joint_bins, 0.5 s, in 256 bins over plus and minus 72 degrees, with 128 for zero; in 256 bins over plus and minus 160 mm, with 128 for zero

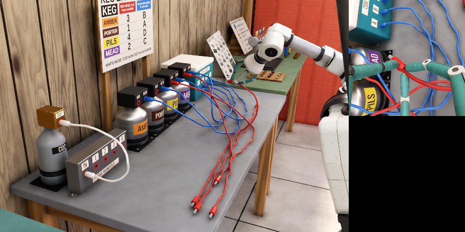R joints 119 90 -77 116 -116 86 52, 601 -516 177, 62 -36 -70, -61 35 -72, 13, tips 0 -23 200, 8 0 195, -7 0 195. Torso joints 157. Base. Camera 35 956 643, 48 -80 -37, -86 -52 0

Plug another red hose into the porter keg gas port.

126 113 134 135 133 128 130 18 128 128 128 128 128 128 128 128 128 128 128 128 128
